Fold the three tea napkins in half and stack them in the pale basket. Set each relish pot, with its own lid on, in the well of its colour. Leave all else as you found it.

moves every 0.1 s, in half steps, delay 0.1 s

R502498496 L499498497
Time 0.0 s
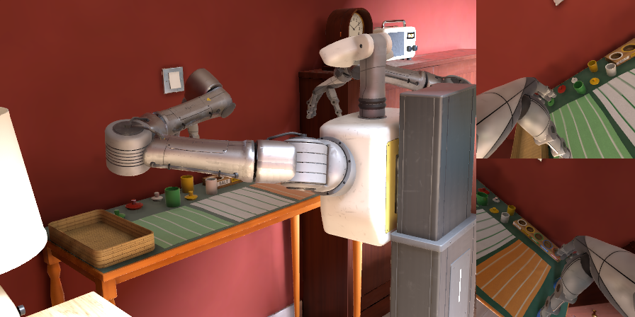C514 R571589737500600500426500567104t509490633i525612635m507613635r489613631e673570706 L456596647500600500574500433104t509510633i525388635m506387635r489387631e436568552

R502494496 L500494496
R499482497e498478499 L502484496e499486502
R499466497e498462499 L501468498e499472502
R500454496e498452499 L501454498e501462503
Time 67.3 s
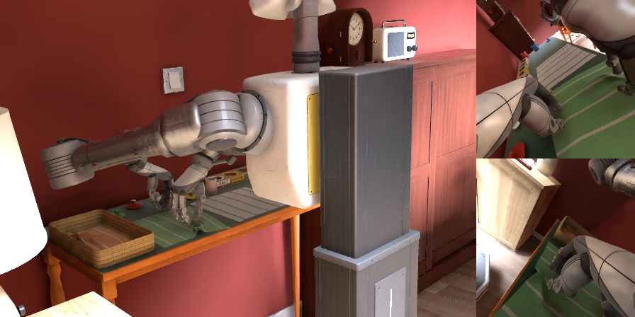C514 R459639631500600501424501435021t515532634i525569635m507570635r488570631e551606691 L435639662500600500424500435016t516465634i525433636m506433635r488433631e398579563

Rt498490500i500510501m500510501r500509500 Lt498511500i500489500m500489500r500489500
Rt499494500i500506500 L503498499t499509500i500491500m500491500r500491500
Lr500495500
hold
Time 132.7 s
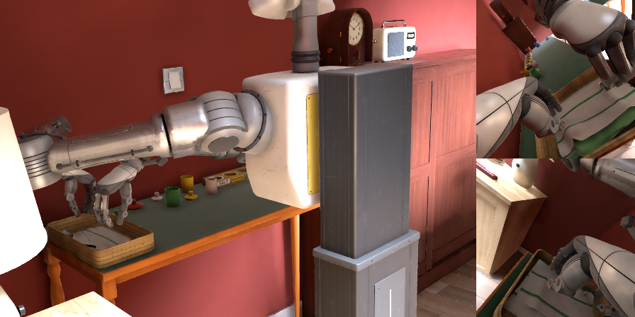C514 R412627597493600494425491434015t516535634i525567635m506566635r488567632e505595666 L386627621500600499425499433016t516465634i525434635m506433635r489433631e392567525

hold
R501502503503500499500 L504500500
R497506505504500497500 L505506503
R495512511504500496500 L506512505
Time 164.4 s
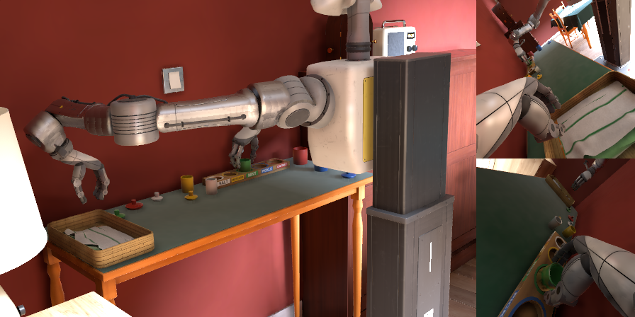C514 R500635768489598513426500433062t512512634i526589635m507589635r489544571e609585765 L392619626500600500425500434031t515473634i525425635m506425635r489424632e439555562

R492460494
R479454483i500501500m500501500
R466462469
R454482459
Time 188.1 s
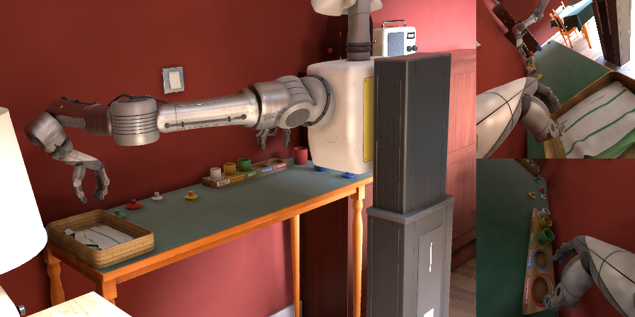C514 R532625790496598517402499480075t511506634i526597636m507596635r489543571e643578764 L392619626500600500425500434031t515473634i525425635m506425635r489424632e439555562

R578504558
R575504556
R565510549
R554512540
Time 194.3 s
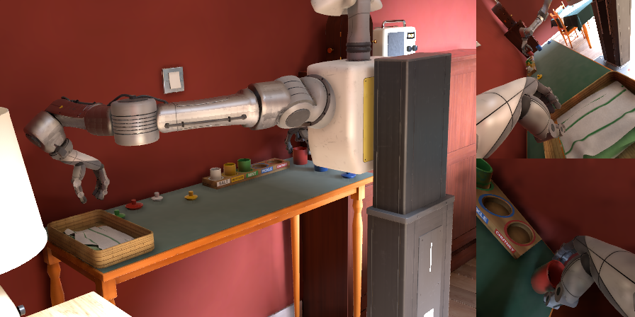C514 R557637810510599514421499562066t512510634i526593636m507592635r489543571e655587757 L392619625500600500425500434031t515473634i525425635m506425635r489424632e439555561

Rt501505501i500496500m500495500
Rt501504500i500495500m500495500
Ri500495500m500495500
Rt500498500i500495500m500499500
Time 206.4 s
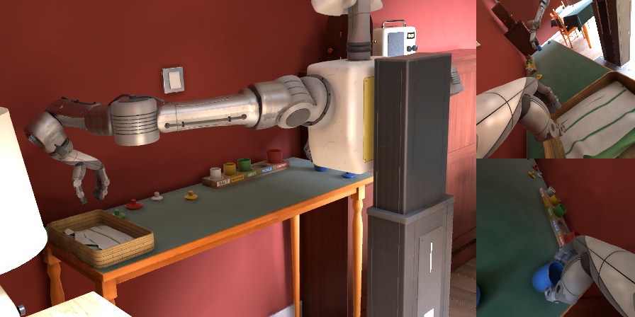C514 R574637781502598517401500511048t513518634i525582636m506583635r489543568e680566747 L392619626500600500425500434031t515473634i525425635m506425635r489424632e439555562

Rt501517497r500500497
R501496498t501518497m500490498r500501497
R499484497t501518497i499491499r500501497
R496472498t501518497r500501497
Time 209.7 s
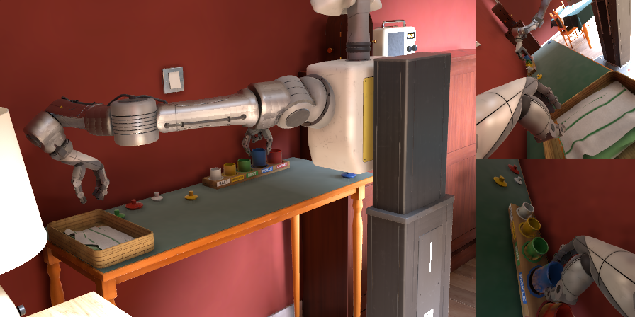C514 R514629781502598518401500511048t513518634i526582635m507582635r488547560e626590764 L391619625500600500425500434031t515473634i525425635m506425635r489424632e439555561

R503508499t500518497
R503508499t500518497
R503508499t500518497
R503508499t500518497
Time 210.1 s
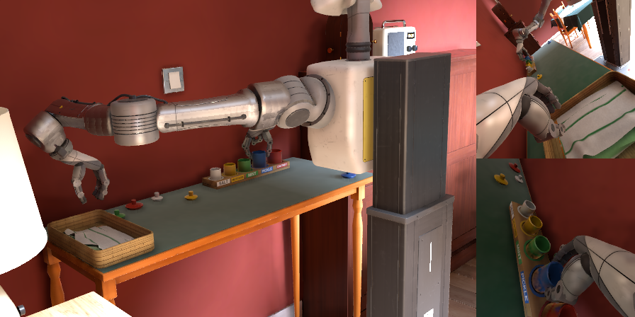C514 R514632781502598518401500511048t513518634i526582635m507582635r488547560e626591763 L391619625500600500425500434031t515473634i525425635m506425635r489424632e439555561

R503510499t500518497
R503510499t500518497
R503510499t500518497
R503508499t500518497
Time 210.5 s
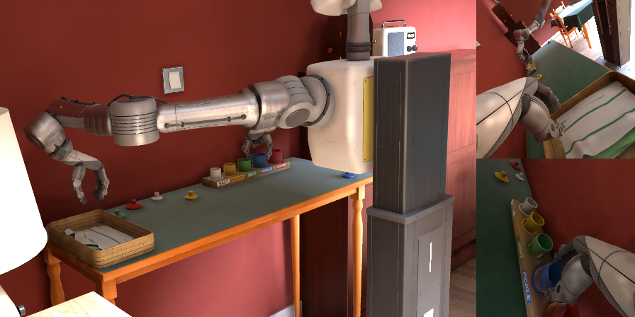C514 R514634781502598518401500511048t513518634i526582635m507582635r488547560e626593762 L391619625500600500425500434031t515473634i525425635m506425635r489424632e439555561

R503504499t500518497
Rt500518497
R502498501t500518497
Rt500518497
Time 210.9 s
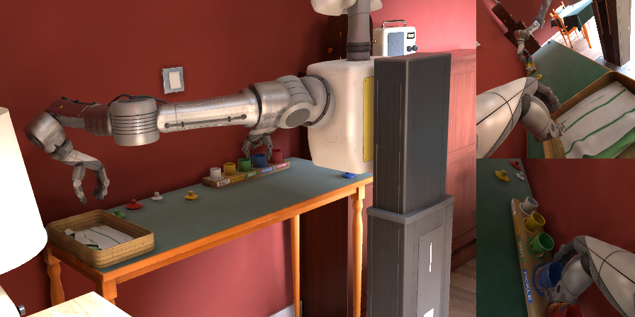C514 R514635781502598518401500511048t513518634i526581635m507582635r488547560e626593762 L392619625500600500425500434031t515473634i525425635m506425635r489424632e439555561

Rt500518497
Rt500518497
Rt500518497
Rt500518497m501491498
Rt500511498i499494499m500495499
Rt500502500i500499500m500499500
R503500499t500499500i500501500m499500500
Rm500501500
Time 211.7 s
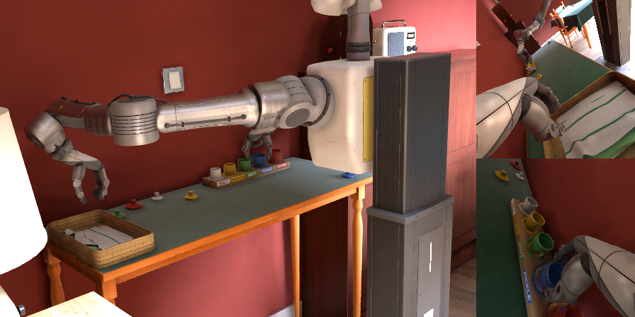C514 R514635781502598518401500511050t513516634i526582636m507583636r488547560e626593762 L391619625500600500425500434031t515473634i525425635m506425635r489424632e439555561

Ri500501500m500501500
Rt500499500i500501500m500502500
Rt499496500i500505500m500504500
Rt499493500i500508500m500507500r500498504
Rt499495500r500499505
Rt500498500r500499506
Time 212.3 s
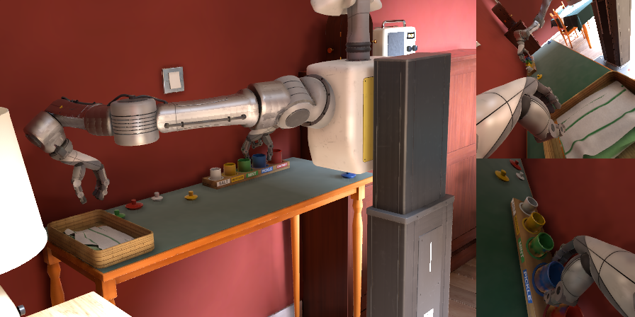C514 R514635781502598518401500511062t512511634i526589636m507589636r489545562e626593762 L391619625500600500425500434031t515473634i525425635m506425635r489424632e439555561

Rr501499506
Rt500501500r501499505
Rr500499504
Rr500499502
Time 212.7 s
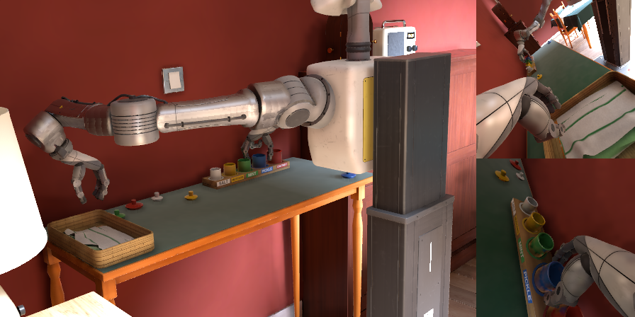C514 R514635781502598518401500511064t512510634i526591636m507591636r489544570e626593762 L391619625500600500425500434031t515473634i525425635m506425635r489424632e439555561

hold
hold
R503482499
R505466498t500501500i500499500m500499500
R516454490t500505500i499498500m500498500
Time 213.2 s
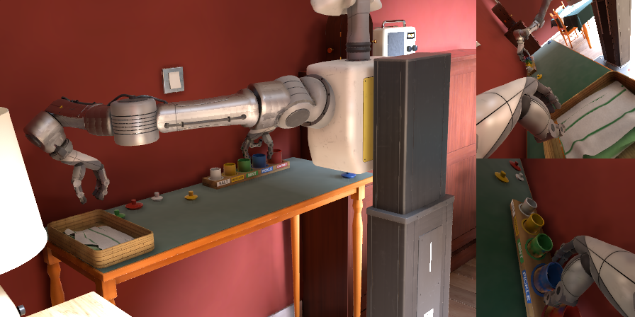C514 R514633781502598518401500511064t512511634i526591636m507591636r489543571e626593762 L391619625500600500425500434031t515473634i525425635m506425635r489424632e439555561

R531450482t500501500i500499500
R551464474t500501500
R568486467498498499500t500505500i500497500m500496500r500500499
R578498465496494498500t500501500i500499500m500498500r500500501
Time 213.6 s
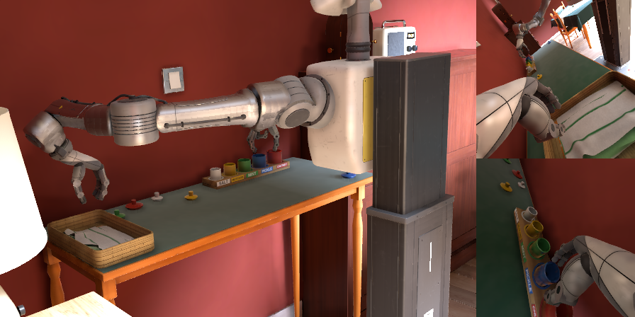C514 R522625777502598518401500511060t512513634i526590636m507589636r489543571e632588764 L391619625500600500425500434031t515473634i525425635m506425635r489424632e439555561

R583500468496490500500t501503500i500496500m500496500r500500501
R589502471496488500500i500499500m500498500
R590502472496486500500t500507499i500496499m500496499r500500498
R590502472494486499500t500502500i500498500m500497500r500500499
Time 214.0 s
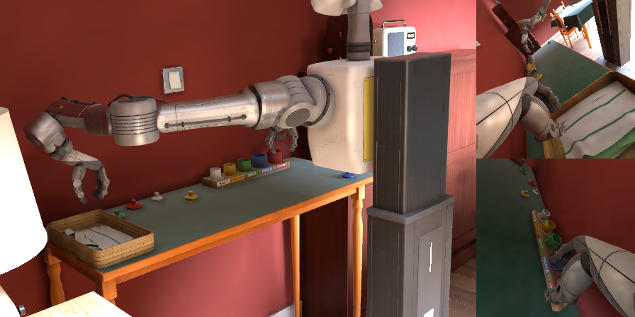C514 R539625770500599516400500504053t513517634i526587636m507585636r489543572e650583760 L392619625500600500425500434031t515473634i525425635m506425635r489424632e439555561

R588504473494484499500t501503500i500495500m500496500
R588506473494480499500t500500501i500499500m500499500r500500501
R588508473496478498500t500506499i500497499m500497499r500500499
R588510473496476498500t500501500i500498500m500498500r500500501
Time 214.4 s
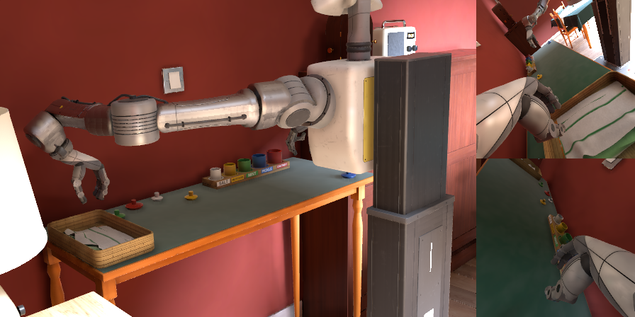C514 R558626764499599513400500490046t514520634i526583635m507581635r489543571e669571755 L392619625500600500425500434031t515473634i525425635m506425635r489424632e439555561

R586512472494474499500t500501500i500499500m500499500
R585516473494472499500t500506499i500497500m500497499r500500499
R586518476496474498500t500502500i500498500m500498500r500501500
R584520475496480498500t500502500i500496500m500497500r500500501
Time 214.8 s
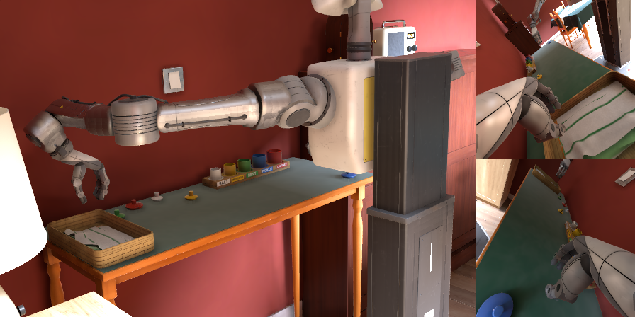C514 R575629758497599510404500471038t514525634i526580635m507579634r489543571e681553747 L392619625500600500425500434031t515473634i525425635m506425635r489424632e439555562

R580522475496486498500t500501501i500496501m500497501r500500501
R568524481t500499500i500501500m500501500
R556524486t500505500i500499500m500498500r500500499
R542522488t500501500i500498500
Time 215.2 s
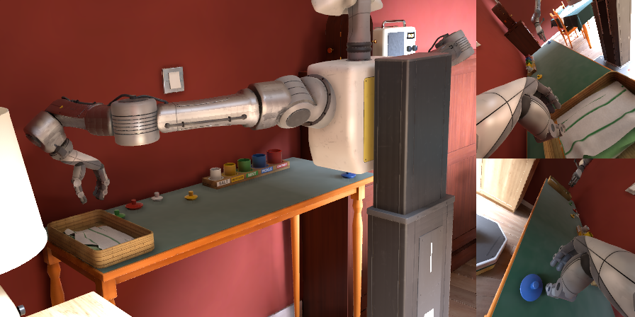C514 R591634754497600508407500464036t514525634i526578635m507577635r489544571e685536741 L392619625500600500425500434031t515473634i525425635m506425635r489424632e439555562

R530518490t500504500
R516510495t500509498i499494499m500495499r500500498
Rt500499500i500499500m500500501r500500501
Rr500500501
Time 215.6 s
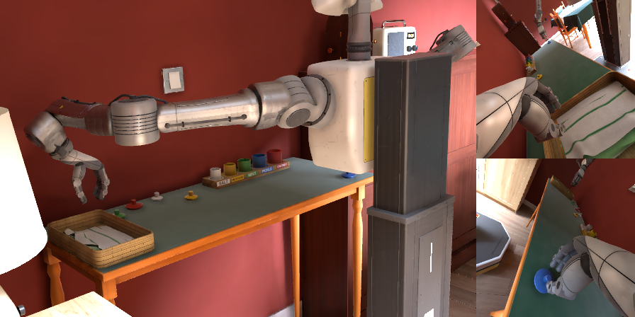C514 R596637752497600508407500464025t516532633i525573635m507573635r489544570e685532740 L392619625500600500425500434031t515473634i525425635m506425635r489424632e439556562

Rm500502501
Ri500501500
hold
R502504501
R502510501499498502500
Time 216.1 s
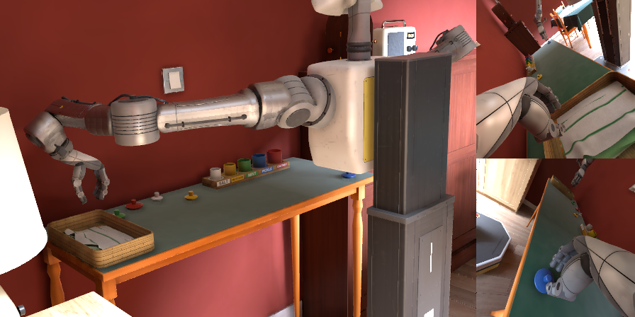C514 R596637753497600508407500464032t515527634i526575635m507574636r489544571e685532740 L392619626500600500425500434031t515473634i525425635m506425635r489424632e439556562

R501516498
R501518498
R503518499
R502518501502500501500
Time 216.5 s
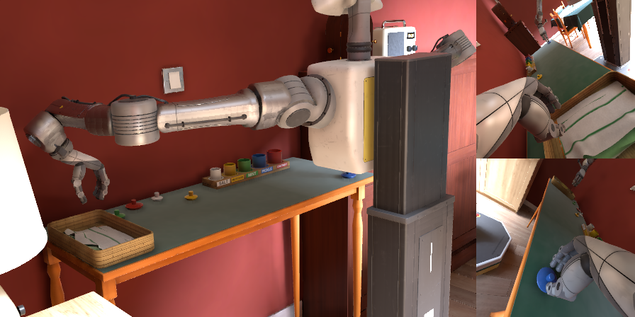C514 R596641752497600507407500463032t515527634i526575635m507574636r489544571e686536740 L392619626500600500425500434031t515473634i525425635m506425635r489424632e439556562

R502514501
hold
hold
hold
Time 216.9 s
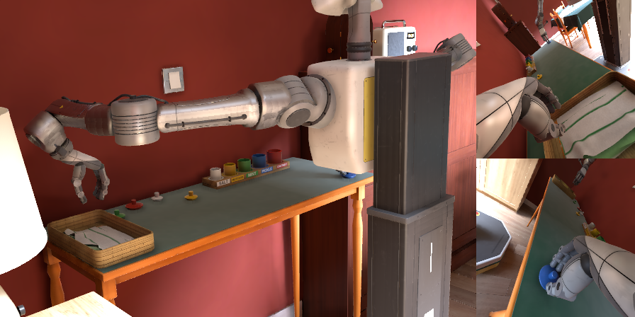C514 R596643753496600508407500463032t515527634i526575635m507574636r489544571e686539741 L392619625500600500425500434031t515473634i525425635m506425635r489424632e439555562

Rt501503500i500497500m500496499
Rt501505500i500495500m500494499
hold
Rt501504500i500495500m500496500
Rt500503500i500495500m500496500
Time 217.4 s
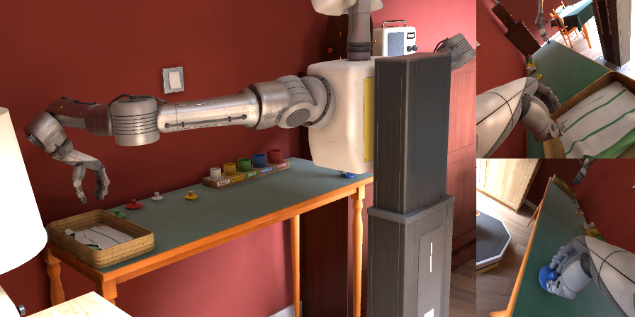C514 R596643753496600508407500463022t515531634i526570635m507569635r489544571e686539741 L392619625500600500425500434031t515473634i525425635m506425635r489424632e439555562

Rt500503500i500495500m500496500
Rt501503500i500495500m500496500
Rt501504500i500495500m500496500
Ri500495500m500496500
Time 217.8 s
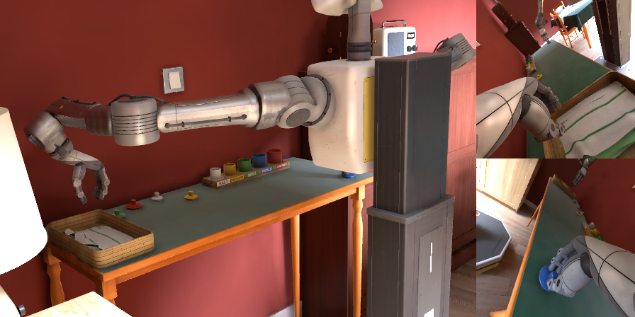C514 R596643753496600508407500463013t516535634i526564636m507564635r489544571e686539741 L392619625500600500425500434031t515473634i525425635m506425635r489424632e439556562

Rt500499500i500494500m500496500
Ri500494500m500501500
Rt500504499i499498499m500499499
Rt501513497i499497498m500496498r500500498
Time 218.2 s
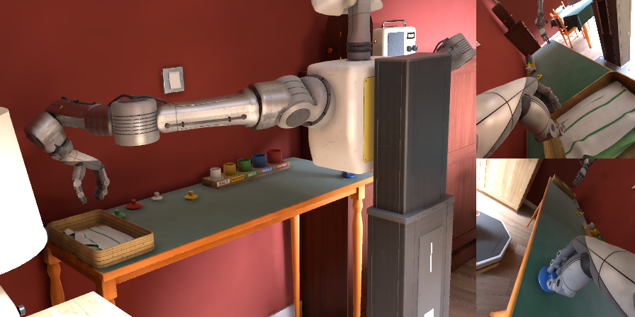C514 R595643753496600508407499463011t516534634i526559636m507562635r489544571e686539741 L392619625500600500425500434031t515473634i525425635m506425635r489424632e439555562

Rt502520494i498494497m499492497r500500497
Rt501515496i499494498m499494498r500500497
R501500498t501515495i498493497m500493497r500500497
Rt501516495i498492497m500492497r500500497
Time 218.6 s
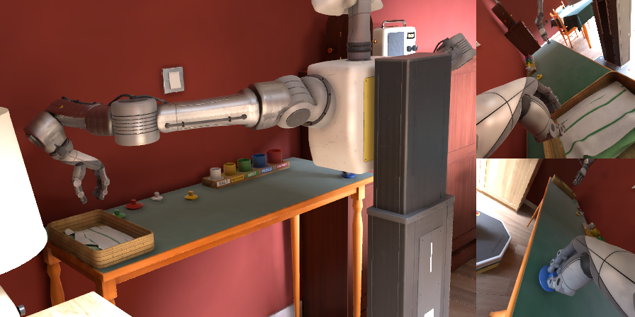C514 R596643753496600508407499463007t516537634i526560636m506561635r489544568e686539741 L392619625500600500425500434031t515473634i525425635m506425635r489424632e439556562

Rt502518493i498491496m500491496r500500497
Rt502519494r500500497
R500492500t502519493r500501497
R496478500t501519493r500501497
